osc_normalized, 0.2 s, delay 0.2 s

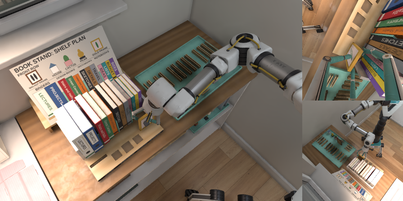R 550 -326 116, 20 -14 -97, 74 -63 24, 54, tips 0 -11 200, 39 22 201, -38 23 200. Base. Camera 456 120 1007, 9 -51 -85, -99 -17 0

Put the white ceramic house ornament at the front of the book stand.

[0.005, -0.001, 0.041, 0.000, 0.000, 0.000, 0.36, 0.000, 0.000, 0.000, 0.000, 0.000, 0.000, 0.000, 0.000, 0.000, 0.000, 0.000, 0.000]
